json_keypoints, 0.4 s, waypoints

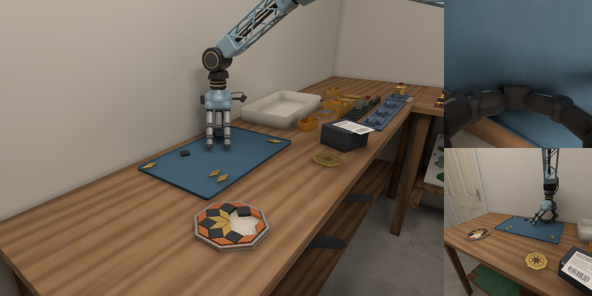R 852 -319 17, -1 3 -100, -28 96 3, 22, tips 0 -26 158, 30 115 165, 0 19 160, -30 118 163. Camera 515 715 445, 28 -87 -41, -96 -30 -2
{"arm": {"points": [853.8, -322.5, 137.2, 858.0, -338.6, 16.6, 846.4, -298.8, 18.0], "thumb": [0.0, -25.5, 158.0], "index": [30.3, 114.7, 164.7], "middle": [0.0, 19.3, 160.3], "ring": [-30.3, 117.9, 162.6]}}

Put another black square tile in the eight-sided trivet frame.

{"arm": {"points": [831.6, -274.1, 175.1, 834.1, -283.1, 54.8, 826.4, -257.6, 55.6], "thumb": [0.0, -22.7, 157.0], "index": [30.3, 113.2, 165.4], "middle": [0.0, 15.4, 158.6], "ring": [-30.3, 112.9, 165.6]}}
